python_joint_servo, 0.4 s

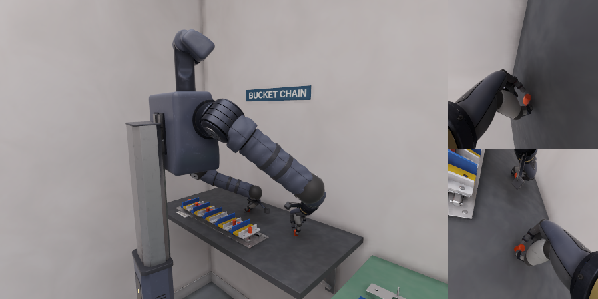R joints 45 28 -77 66 90 -36 -53, 529 -90 25, 1 3 -100, 33 94 3, 5, tips 16 32 124, 16 59 125, 7 45 63, -10 43 56, -22 42 51. L joints 26 15 -59 69 -20 -91 56, 501 244 17, -20 64 -74, -95 -30 -1, 20, tips 15 -23 124, 15 -71 125, 6 -44 74, -10 -40 66, -22 -39 59. Torso joints 913. Base. Camera -323 -890 617, 50 85 -18, 86 -51 -2
right.servo_j([0.781, 0.496, -1.344, 1.151, 1.565, -0.629, -0.917])
right.gripper.move(0.005)
right.move_thumb(0.016, 0.032, 0.124)
right.move_index(0.016, 0.059, 0.125)
right.move_middle(0.007, 0.045, 0.063)
right.move_ring(-0.010, 0.043, 0.056)
right.move_little(-0.022, 0.042, 0.051)
left.servo_j([0.457, 0.269, -1.026, 1.199, -0.351, -1.580, 0.974])
left.gripper.move(0.020)
left.move_thumb(0.015, -0.023, 0.124)
left.move_index(0.015, -0.071, 0.125)
left.move_middle(0.006, -0.044, 0.074)
left.move_ring(-0.010, -0.040, 0.066)
left.move_little(-0.022, -0.039, 0.059)
torso.move(0.913)
base.move(0.000, 0.000, 0.000)

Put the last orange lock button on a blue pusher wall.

right.gripper.move(0.000)
right.move_thumb(0.017, 0.046, 0.120)
right.move_index(0.018, 0.044, 0.119)
right.move_ring(-0.011, 0.043, 0.056)
left.servo_j([0.456, 0.269, -1.027, 1.195, -0.352, -1.576, 0.977])
left.gripper.move(0.010)
left.move_thumb(0.015, -0.030, 0.124)
left.move_index(0.015, -0.066, 0.125)
left.move_little(-0.021, -0.039, 0.059)
